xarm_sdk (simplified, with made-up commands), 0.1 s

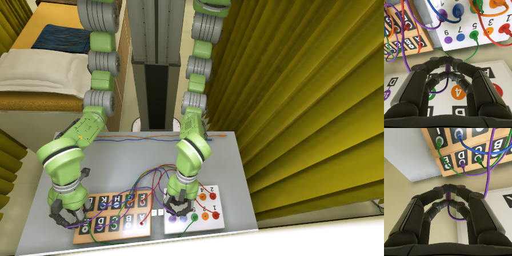R 714 -250 181, 45 -12 -89, 26 96 0, 0, tips 18 -4 145, 18 5 146, -18 8 147, -18 -7 147. L 709 68 199, 42 -11 -90, 26 97 0, 0, tips 18 3 144, 18 -6 145, -18 -8 146, -18 9 146. Base. Camera 795 4 851, -51 19 -84, 10 98 16
right.set_servo_cartesian([714.2, -250.2, 181.1, -179.8, 27.6, 164.8])
right.set_gripper_position(0)
right.move_thumb(18.4, -3.5, 144.8)
right.move_index(18.4, 5.1, 145.5)
right.move_middle(-18.4, 8.3, 146.7)
right.move_ring(-18.4, -7.4, 146.7)
left.set_servo_cartesian([709.1, 67.7, 199.1, -179.8, 25.5, 165.1])
left.set_gripper_position(0)
left.move_thumb(18.4, 3.0, 144.4)
left.move_index(18.4, -5.6, 145.2)
left.move_middle(-18.4, -7.6, 146.1)
left.move_ring(-18.4, 8.6, 146.2)
base.move(0.0, 0.0, 0.0)

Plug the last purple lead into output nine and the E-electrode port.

right.set_servo_cartesian([714.4, -249.7, 173.1, -179.8, 27.5, 164.8])
right.set_gripper_position(4)
right.move_thumb(18.4, 31.4, 116.9)
right.move_index(18.4, -42.9, 99.6)
right.move_middle(-18.4, -42.6, 98.7)
right.move_ring(-18.4, 42.6, 98.7)
left.set_servo_cartesian([709.5, 67.1, 191.3, -179.8, 25.5, 165.1])
left.move_thumb(18.4, -30.7, 116.8)
left.move_index(18.4, 41.6, 100.2)
left.move_middle(-18.4, 41.4, 100.1)
left.move_ring(-18.4, -40.4, 100.2)
base.move(0.1, 0.0, 0.0)
